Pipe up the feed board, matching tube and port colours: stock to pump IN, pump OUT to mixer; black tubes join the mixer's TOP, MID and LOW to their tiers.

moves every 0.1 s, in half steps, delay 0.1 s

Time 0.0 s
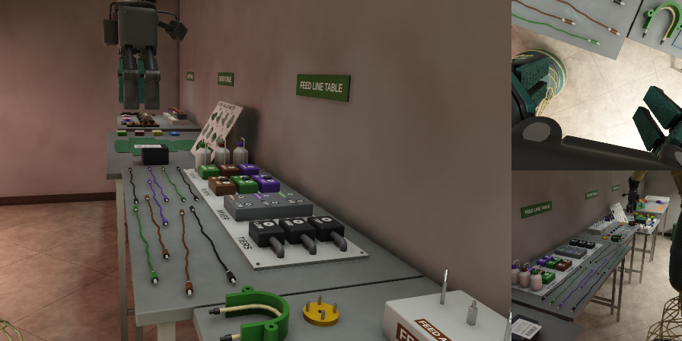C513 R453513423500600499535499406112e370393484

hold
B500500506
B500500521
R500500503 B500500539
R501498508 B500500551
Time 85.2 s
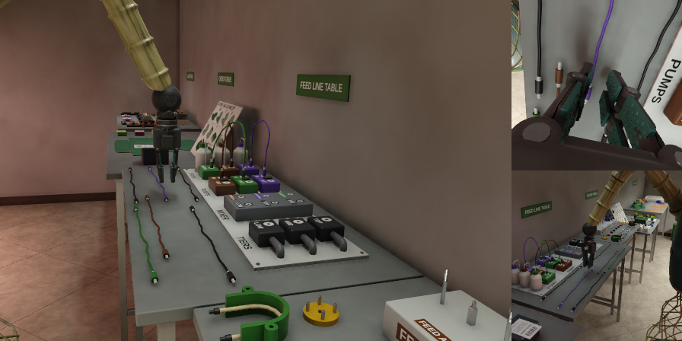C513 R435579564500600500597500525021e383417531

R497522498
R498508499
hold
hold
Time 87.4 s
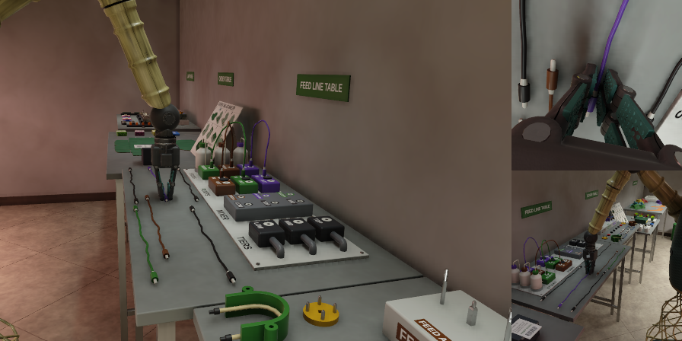C513 R435589561500600500596500528012e389424533

R501472496502502501500
R509456474506506502500
R519448450510510503500
R527454426515514503500
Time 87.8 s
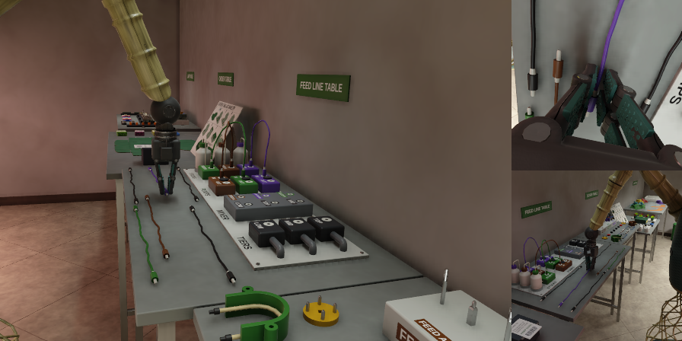C513 R437581555499600504597500524012e391416522

R533466413518516503500
R534470409518516503500
R534470409518516503500e554474357
R533470410518516503500e545480352
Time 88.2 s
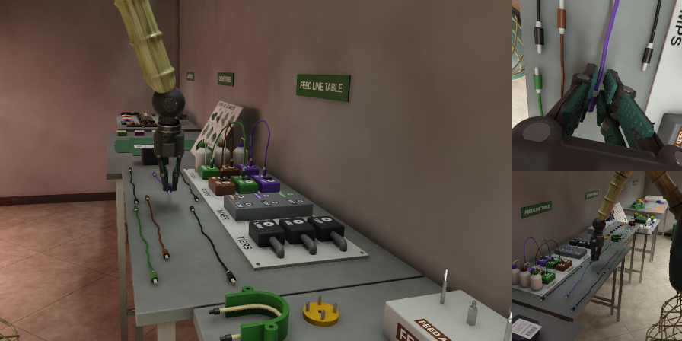C513 R445574535498598518599499512012e404408491

R532470407518516503500e538486345
R532470407519516501500e526490341
R534470409520518500500e516496341
R532470407520518500500
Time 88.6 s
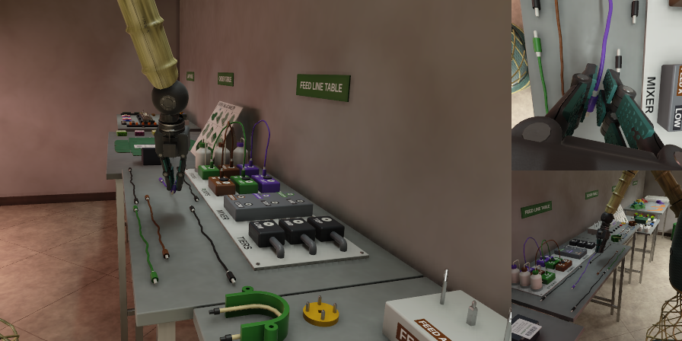C513 R452567515501595533600500498012e411406456

R533470410518518498500
R541470413518518498500
R545472421521520498500
R552474442525522496500
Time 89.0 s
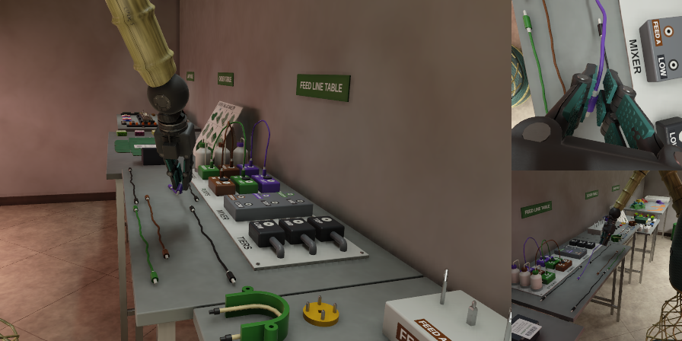C513 R461560495508588547599500484012e408410420

R561480467526524494500
R569488510525524493500
R571494549523522492500
R569500572520520492500
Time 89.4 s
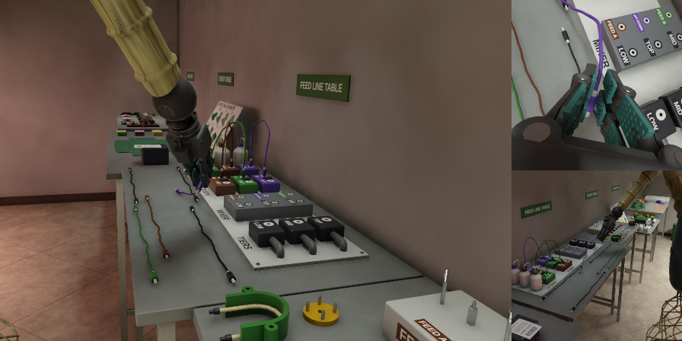C513 R476558496521577560595500467012e412424398

R567502581519520491500
R566504583520520490500
R567504585521520488500
R563502583520518490500
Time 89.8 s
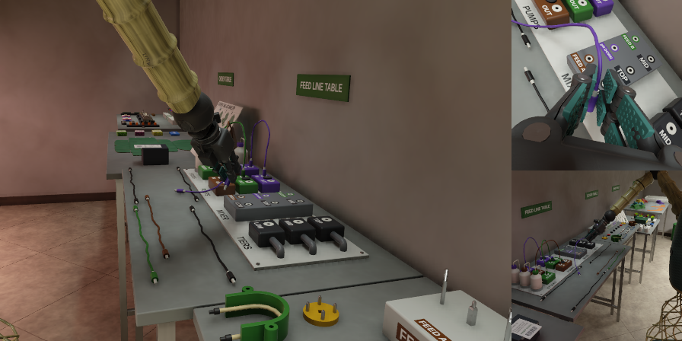C513 R491559513535566566589500454012e425443395

R563500580518518488500
R562498582519516487500e554590517
R561498583518514488500e552574538
R556506583517510487500e549566548
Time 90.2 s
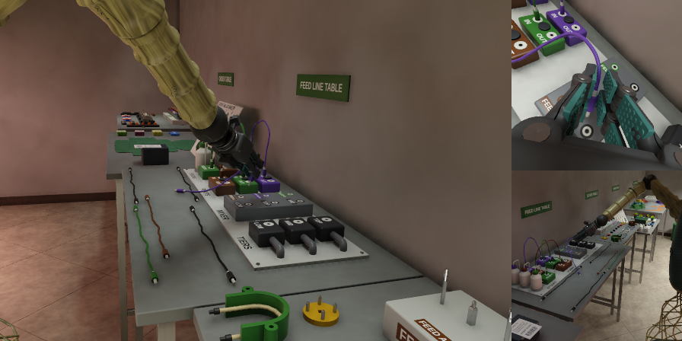C513 R505559530548554569582500443012e436460400

R549518575515508489500e546570546
R531528552513504492500e535574523
R513536527510502493500e524572505
R502530511e514558495
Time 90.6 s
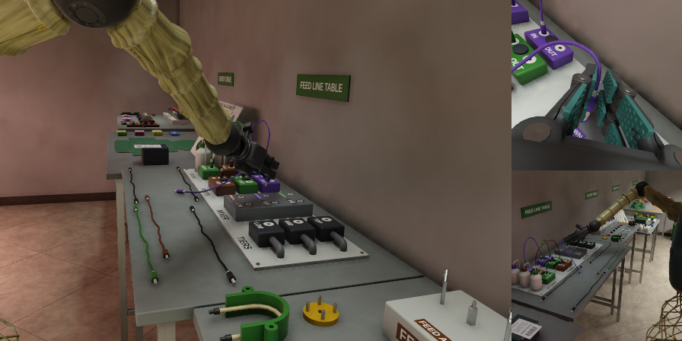C513 R513565541554545571580500440012e444474406

R497520508e506536495
R496508505e502516497
R495502504501500498500e502506501
hold
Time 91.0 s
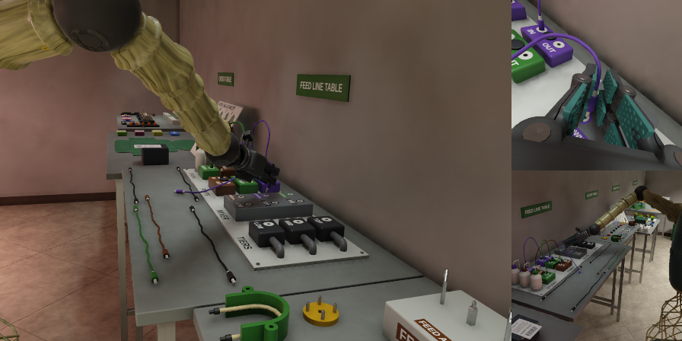C513 R513568542554544572580500440012e445478405

hold
hold
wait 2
R498500503
hold
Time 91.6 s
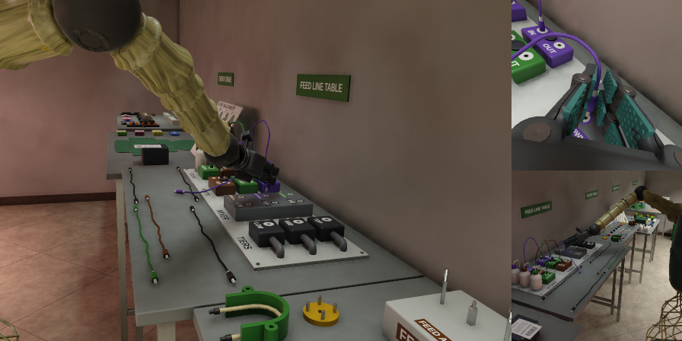C513 R513568542554543572580500440012e445479405

hold
hold
R501504506
R503508507
R500512503
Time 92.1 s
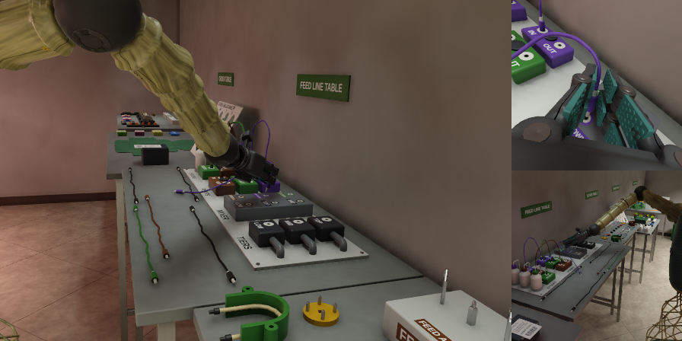C513 R513569543554543572580500440012e445479406

R497512498
R496510495
R495508496499500502500
R495506494
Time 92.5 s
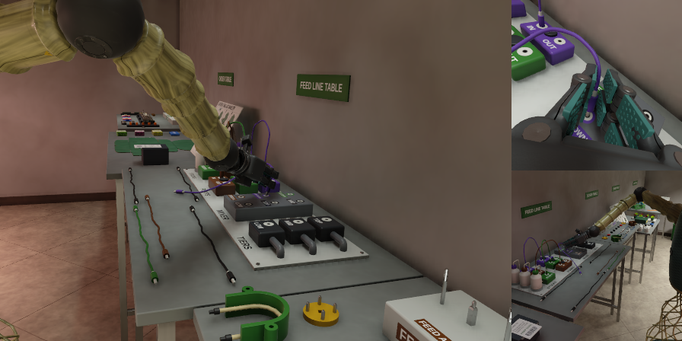C513 R513571542554543572580500440012e445481406

R491504491495498504500
R490504490494500505500
R491506491494500505497
R491506491494500505500
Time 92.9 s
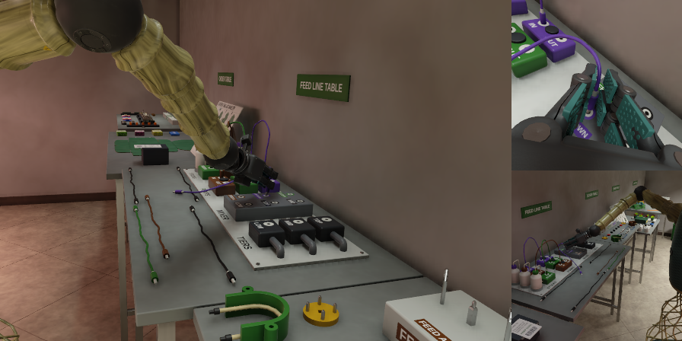C513 R512571541554546571580500440012e445477407

R490506490
R493508493
R497508498
hold
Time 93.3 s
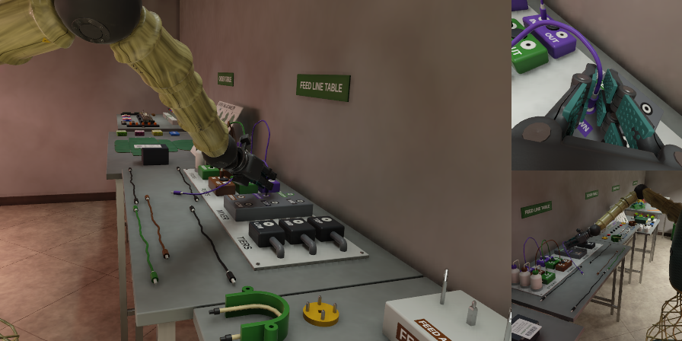C513 R511571540553548570580500440012e445476407

R497506500496500502496
R497506500499500502508
R497506500499500502500
hold
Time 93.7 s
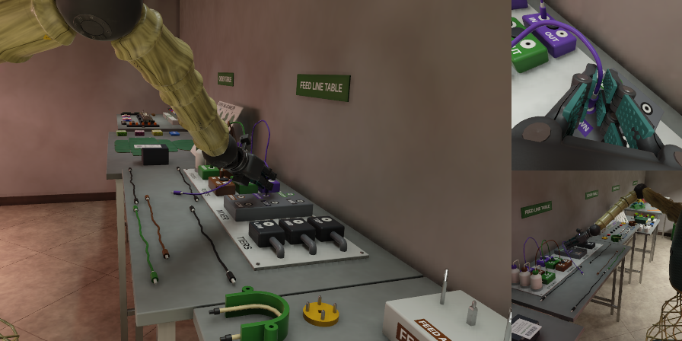C513 R511571540553548570580500440012e445475407

hold
hold
R498506499499500502490
hold
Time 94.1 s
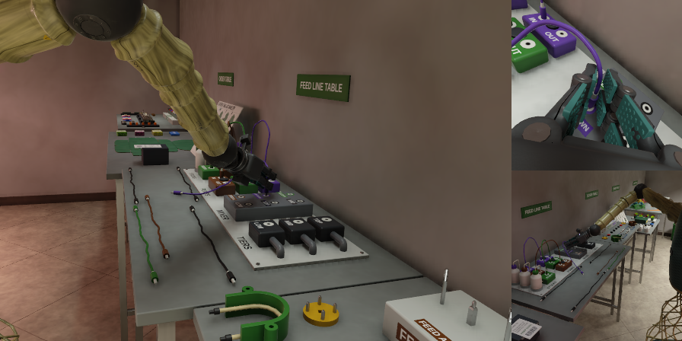C513 R511571540553548570580500440012e445475408

hold
hold
R497512500
R498524499498500503500
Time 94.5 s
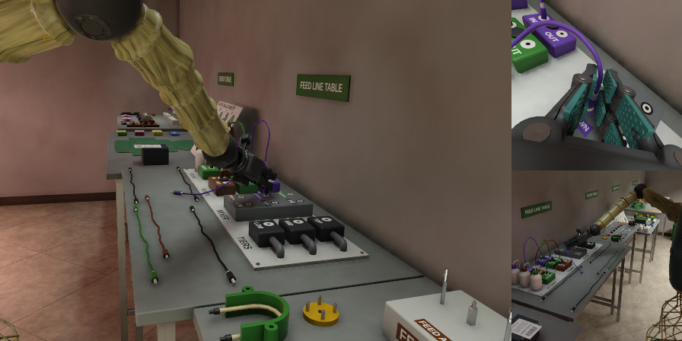C513 R511571540553548570580500440011e445475408

R497532498
R497538498496500505500
R497544498
R495540496
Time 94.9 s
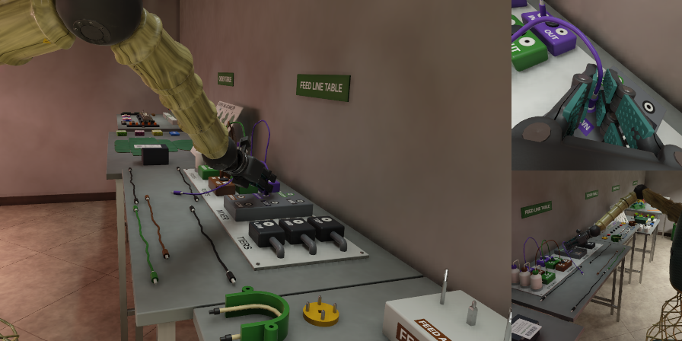C513 R511574540553548570580500440012e445477408

R495530496
R497514498496498505500
R498504499498498503500
R499496502499500502500
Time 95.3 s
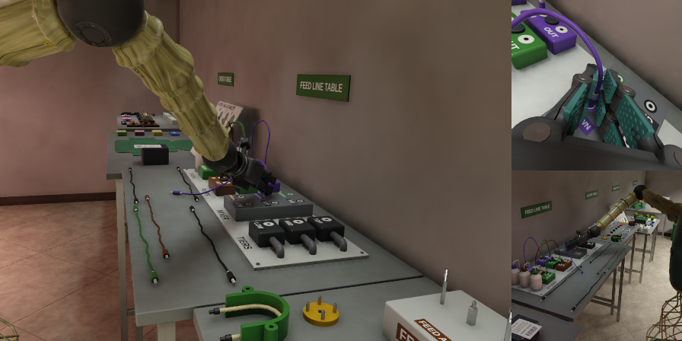C513 R511574540553548570580500440011e445477408

R499494502500500500500
hold
hold
hold
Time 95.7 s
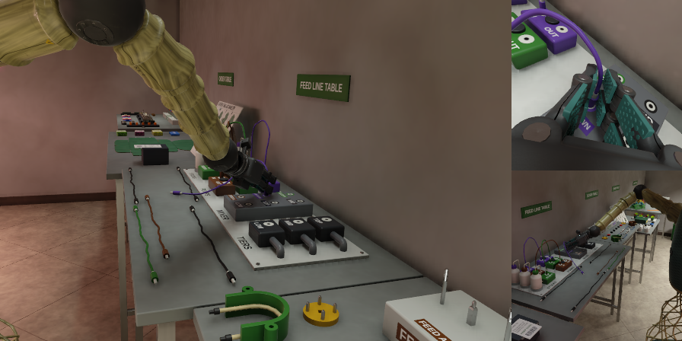C513 R511574540553549570580500440011e445476408

R497498500
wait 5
R499498502
hold
R499498502500500500510
R499498502500500500509
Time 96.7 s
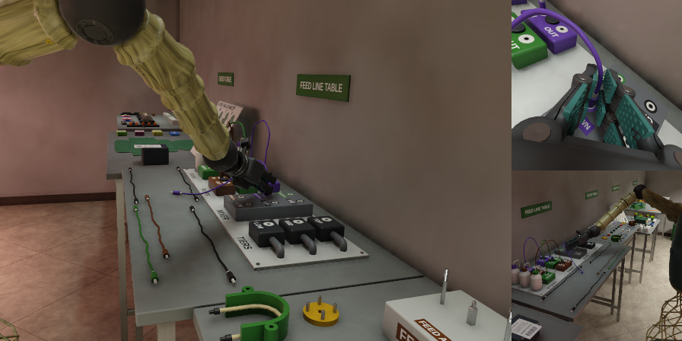C513 R511574540553549570580500440013e445476408

hold
hold
R497498498
R489488487
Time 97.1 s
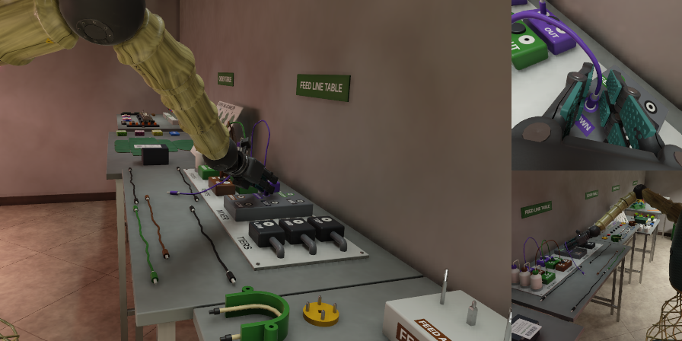C513 R511574540553549570580500440020e445476408

R479476475
R463460459499502502500
R452454448498506503500e463446456
R441452452493514507500e461430469
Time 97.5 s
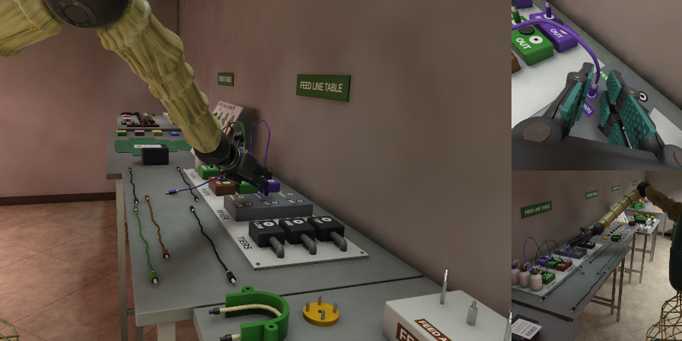C513 R504566532554549568579500438020e439468400

R432458461487522511500e464412496
R433468474485526514500e468390534
R440476484483528517500e472382569
R446482496483530517500e476384591
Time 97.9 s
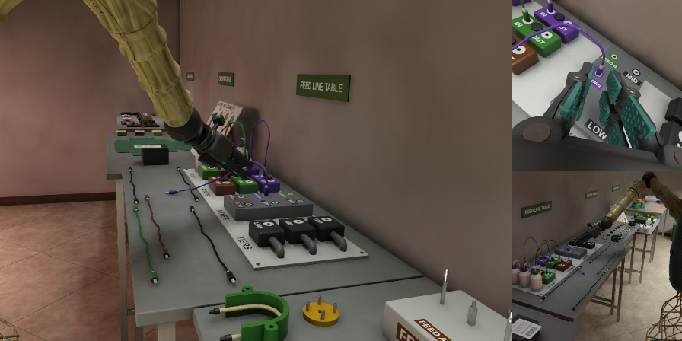C513 R490559525559561553566501425020e432447404

R451488506483532517500e477396607
R454494516484532518500e478406622
R454498526486532519500e476416628
R457502536488532521500e478430632
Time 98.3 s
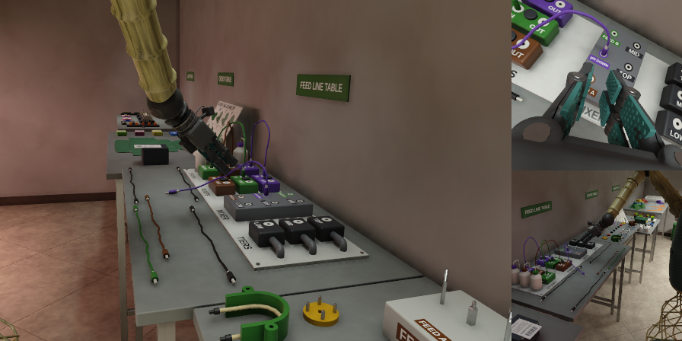C513 R480557528560573532547500412020e428428427

R462508542490530520500e475442633
R466510547492530521500e476456628
R465512551492530521500e479470618
R464512553494530523500e485484603
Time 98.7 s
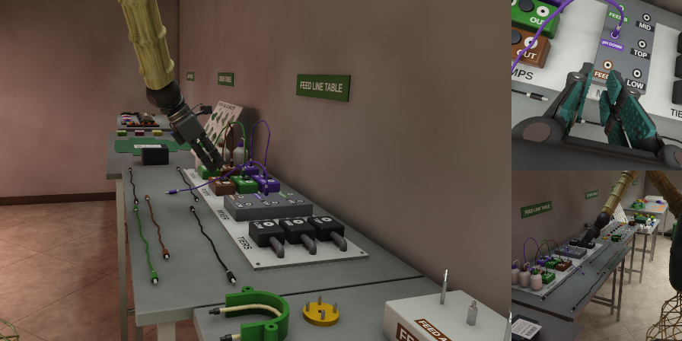C513 R473559538554583514525500403020e423418454

R464514553495530521500e493498584
R464514553496530522500
R464514550498530523500
R464514550501530523500
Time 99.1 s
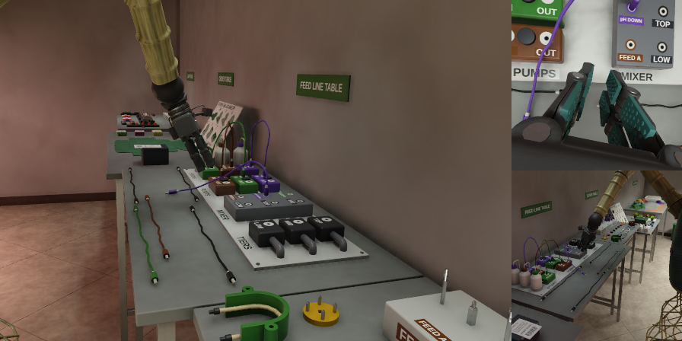C513 R465562550541591500502499400020e423420470

R464514550502530521500
R462516549502528521500
R462518549502528521500
R463526547505530521500
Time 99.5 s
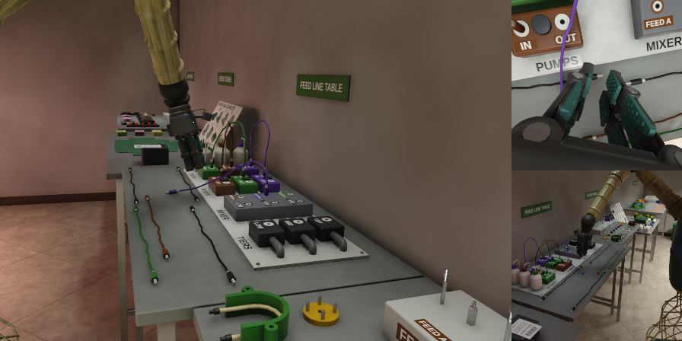C513 R457565561525597494480499402020e427427477

R466536544506528519500
R477544532505520514500e519538528
R487546518504510508500e514530525
R493536507502504504500
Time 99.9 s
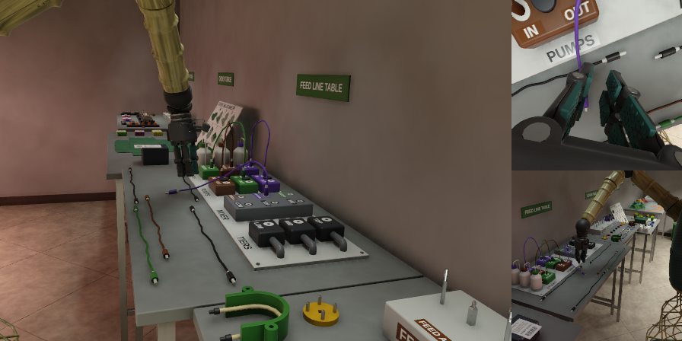C513 R451575568514599494465500406020e432435484

R497522500
hold
R500502500
hold
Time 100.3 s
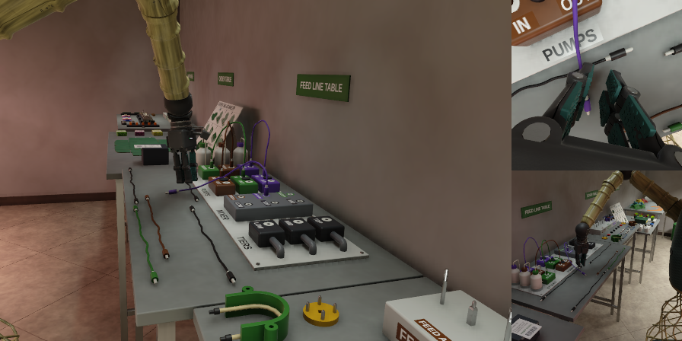C513 R451578568513599495464500407020e433436485

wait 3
R501498498
hold
R501500498
hold
